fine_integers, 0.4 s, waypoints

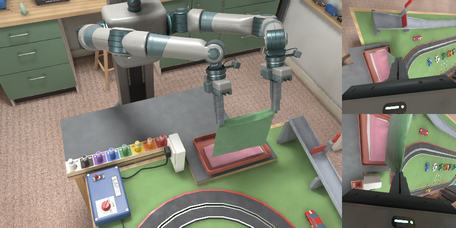R 766 130 287, 46 -1 -89, 89 -1 46, 2. L 768 366 284, 45 -1 -89, 89 0 45, 2. Camera 1376 -290 1130, -62 23 -75, 33 94 1
76552,12978,28742,19672,19409,4672,228,76792,36645,28430,19623,19522,4653,231

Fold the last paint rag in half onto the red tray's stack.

78390,12960,28224,19616,19357,4819,86,78611,36623,27943,19544,19461,4773,86
